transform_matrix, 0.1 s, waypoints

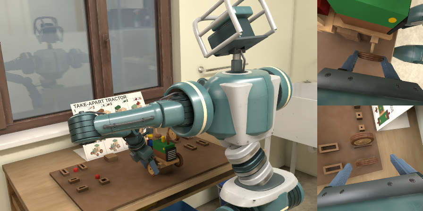R 587 -235 129, 23 42 -88, 97 1 26, 106. L 299 201 66, 0 -42 -91, -100 -2 0, 62. Base. Camera -710 852 640, 79 -55 -25, -58 -81 -4
right matrix: -0.113 0.967 0.230 0.587 0.907 0.005 0.422 -0.235 0.407 0.256 -0.877 0.129; gripper: 0.106
left matrix: 0.016 -1.000 0.005 0.299 -0.905 -0.017 -0.424 0.201 0.424 0.003 -0.905 0.066; gripper: 0.062
base: 0.000 0.000 0.000

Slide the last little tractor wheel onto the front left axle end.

right matrix: -0.106 0.970 0.219 0.587 0.907 0.004 0.422 -0.235 0.409 0.243 -0.880 0.129
left matrix: 0.013 -1.000 0.013 0.298 -0.906 -0.017 -0.423 0.196 0.423 -0.007 -0.906 0.066; gripper: 0.052
